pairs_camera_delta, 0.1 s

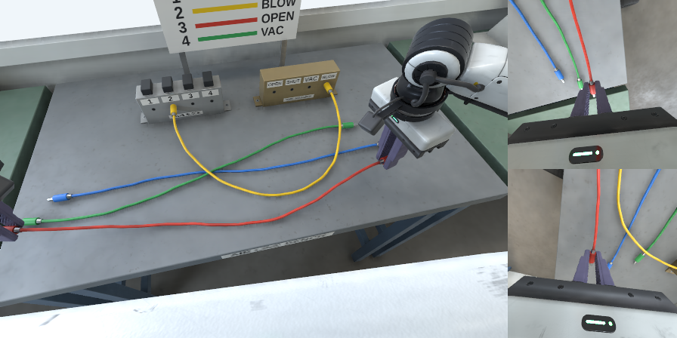R 281 -22 522, 23 45 86, -36 -78 51, 14. L -435 107 439, -25 53 81, 5 84 -54, 14. Base. Head -7 57. Camera 500, 0 -54 -84

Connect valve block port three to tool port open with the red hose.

R: position x=-4 y=-7 z=+0 rotation rx=+0.0 ry=-1.1 rz=-1.7 grip=-14 | L: position x=+4 y=-9 z=+1 rotation rx=+0.0 ry=+1.4 rz=+2.1 grip=-14 | base forward=+0 left=+0 turn_left=+0.0 | head pan=+0.0 tilt=-0.1
